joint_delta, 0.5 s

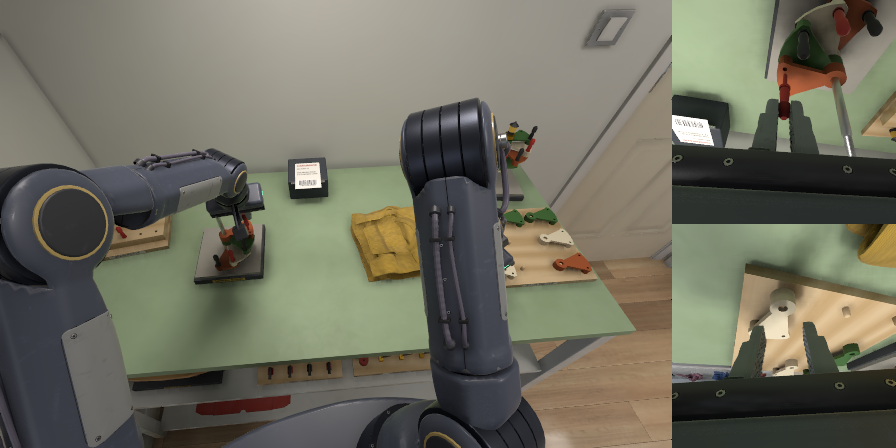R joints -16 46 -64 115 -18 5 69, 381 -505 68, 11 -53 -84, 98 20 0, 36. L joints -28 46 -11 84 -29 37 36, 606 51 157, 41 -1 -91, 4 100 0, 10. Torso joints 498. Base. Head -15 49. Camera 48 -22 728, 63 -17 -76, -27 -96 0

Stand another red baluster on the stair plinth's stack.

L480519482496484503519490 B500500500
